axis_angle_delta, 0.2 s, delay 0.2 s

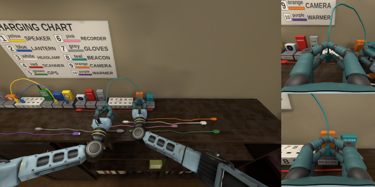R 610 9 70, 100 1 5, 1 -100 1, 0, tips 19 -3 131, 19 6 132, -19 10 131, -19 -12 131. L 520 184 111, 100 0 0, 0 -100 0, 0, tips 19 4 130, 19 -5 131, -19 -12 130, -19 14 131. Base. Head 0 43. Camera 130 1 577, 73 0 -68, 0 -100 0

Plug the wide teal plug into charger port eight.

right position: 0.1 0.0 -0.1; rotation: -0.15 0.99 -0.09 0.6; thumb: 0.0 2.4 -1.6; index: 0.0 -3.7 -2.9; middle: 0.0 -3.6 -2.5; ring: 0.0 3.6 -2.4
left position: 0.2 0.0 -0.1; rotation: 0.28 0.96 -0.01 0.2; thumb: 0.0 -2.8 -1.9; index: 0.0 4.0 -3.4; middle: 0.0 3.8 -2.7; ring: 0.0 -3.9 -2.8
base: 0.0 0.0 0.0
head: 0.1 0.0
